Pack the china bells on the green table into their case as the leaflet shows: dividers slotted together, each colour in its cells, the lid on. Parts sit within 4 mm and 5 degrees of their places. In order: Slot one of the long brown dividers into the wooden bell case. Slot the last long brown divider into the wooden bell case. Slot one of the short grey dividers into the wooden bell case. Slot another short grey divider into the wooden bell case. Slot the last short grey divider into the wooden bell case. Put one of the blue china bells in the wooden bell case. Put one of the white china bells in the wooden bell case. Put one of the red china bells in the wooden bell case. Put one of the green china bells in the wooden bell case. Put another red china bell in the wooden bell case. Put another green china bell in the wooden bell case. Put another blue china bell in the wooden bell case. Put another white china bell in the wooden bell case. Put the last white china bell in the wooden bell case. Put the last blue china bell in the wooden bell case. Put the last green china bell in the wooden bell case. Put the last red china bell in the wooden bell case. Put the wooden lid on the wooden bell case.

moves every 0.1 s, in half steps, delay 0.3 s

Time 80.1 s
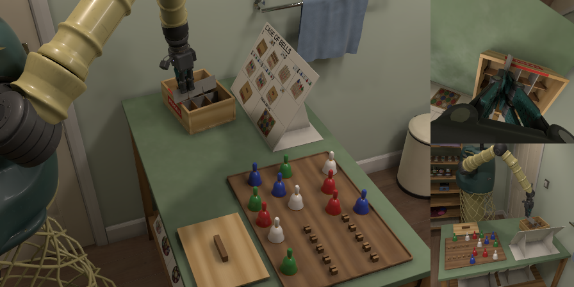C538 R463739633508600504453500588002e459590554

hold
R502500500
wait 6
R511502506
R523504512
R530506514
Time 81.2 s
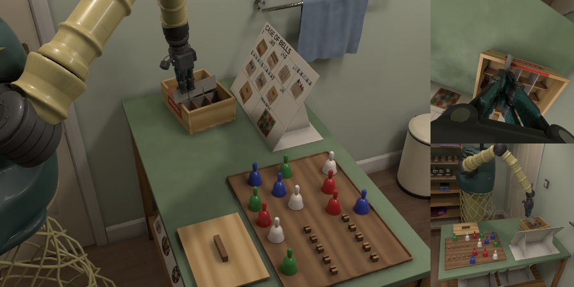C538 R463740633508600504453500588002e459590554

R530506516
R521504512
R512502508
R502510502
R498516500
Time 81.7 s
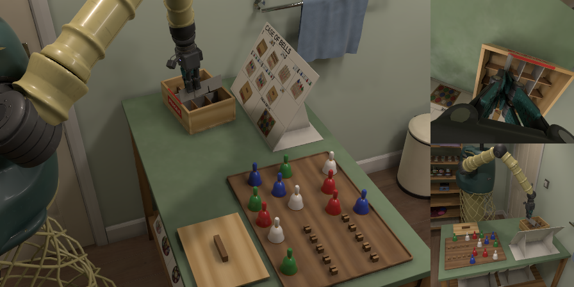C538 R469741636508600504453500588002e462593554

R495514497
R493510495500500502500
R495508497499500504500
R500512500495500507500e533530491
R502524502494500511500e543544491
